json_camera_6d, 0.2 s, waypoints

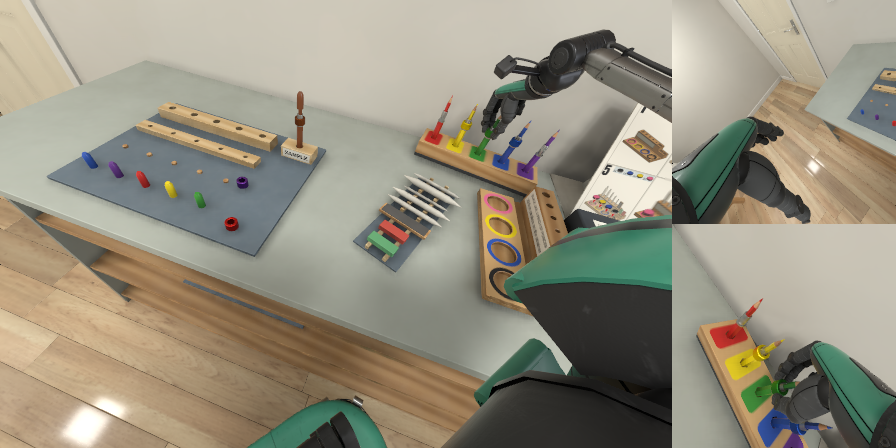R 379 -227 639, 1 65 76, -1 -76 65, 15, tips 14 32 124, 24 62 125, 7 62 125, -10 40 62, -21 40 56. L -439 -159 -39, -12 64 76, 75 56 -35, 96, tips 15 12 123, 21 -106 124, 4 -106 125, -13 -107 122, -28 -104 102. Base. Head -32 39. Camera 1209, 12 -64 -76
{"right": {"position": [0.379, -0.227, 0.639], "rotation": [-1.000, 0.011, 0.004, -0.005, -0.757, 0.654], "gripper": 0.015, "thumb": [0.014, 0.032, 0.124], "index": [0.024, 0.062, 0.125], "middle": [0.007, 0.062, 0.125], "ring": [-0.010, 0.040, 0.062], "little": [-0.021, 0.040, 0.056]}, "left": {"position": [-0.439, -0.159, -0.039], "rotation": [0.649, -0.529, 0.548, 0.752, 0.557, -0.353], "gripper": 0.096, "thumb": [0.015, 0.012, 0.123], "index": [0.021, -0.106, 0.124], "middle": [0.004, -0.106, 0.125], "ring": [-0.013, -0.107, 0.122], "little": [-0.028, -0.104, 0.102]}, "base": [0.000, 0.000, 0.000], "head": [-0.566, 0.683]}

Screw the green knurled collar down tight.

{"right": {"position": [0.378, -0.228, 0.639], "rotation": [-0.899, -0.314, 0.305, 0.438, -0.645, 0.626], "gripper": 0.000, "thumb": [0.016, 0.043, 0.121], "index": [0.023, 0.056, 0.123], "middle": [0.006, 0.057, 0.123], "ring": [-0.010, 0.040, 0.059], "little": [-0.021, 0.039, 0.054]}, "left": {"position": [-0.439, -0.159, -0.039], "rotation": [0.649, -0.529, 0.547, 0.752, 0.557, -0.353], "gripper": 0.096, "thumb": [0.015, 0.012, 0.123], "index": [0.021, -0.106, 0.124], "middle": [0.004, -0.106, 0.125], "ring": [-0.013, -0.107, 0.122], "little": [-0.028, -0.104, 0.102]}, "base": [0.000, 0.000, 0.000], "head": [-0.566, 0.681]}
